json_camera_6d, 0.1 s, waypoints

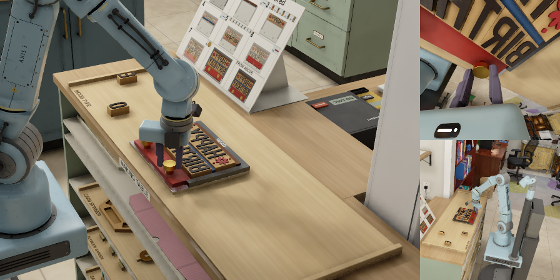R -73 48 1507, -3 87 50, 98 12 -15, 29. Camera 860, 3 -86 -51
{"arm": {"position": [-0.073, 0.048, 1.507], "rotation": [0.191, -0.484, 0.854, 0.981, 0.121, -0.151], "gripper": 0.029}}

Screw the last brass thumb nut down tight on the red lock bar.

{"arm": {"position": [-0.079, 0.053, 1.499], "rotation": [0.873, -0.223, 0.433, 0.486, 0.453, -0.747], "gripper": 0.000}}
